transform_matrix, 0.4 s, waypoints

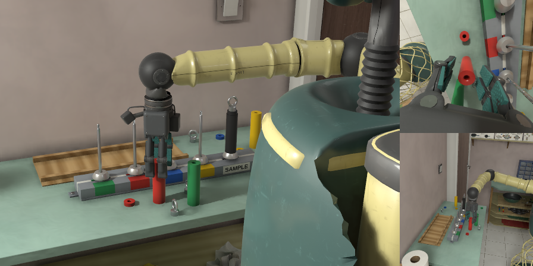R 668 90 99, 0 0 -100, 87 -50 0, 56. Base. Camera -543 506 709, 85 -37 -38, -39 -92 2
matrix: 0.497 0.868 0.002 0.668 0.868 -0.497 -0.002 0.090 -0.001 0.003 -1.000 0.099; gripper: 0.056
base: 0.000 0.000 0.000

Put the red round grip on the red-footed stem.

matrix: 0.497 0.868 0.003 0.669 0.868 -0.497 -0.001 0.088 0.000 0.003 -1.000 0.090
